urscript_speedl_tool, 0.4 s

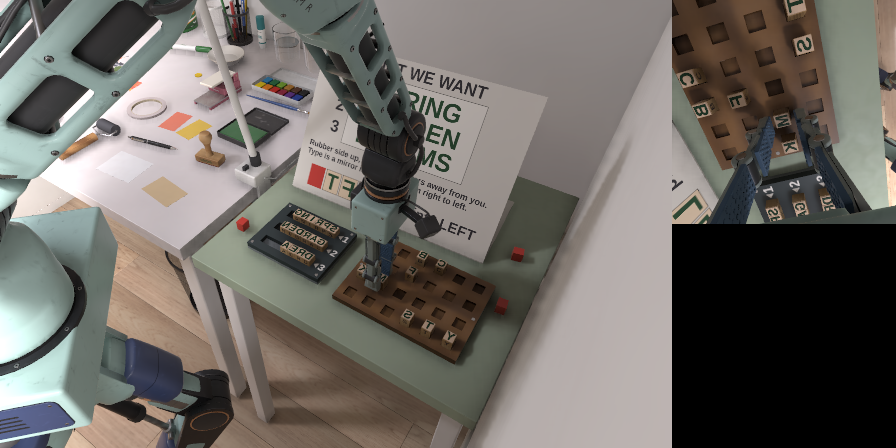R 69 629 511, 0 100 -1, -55 -1 -83, 28. Base. Camera 673, 0 71 70, 100 1 0

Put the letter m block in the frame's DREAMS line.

speedl(in_tool([-0.001, -0.002, 0.005, 0.00, 0.00, 0.00]), a=5)
rq_move(203)
set_base([0.000, 0.000, 0.000])
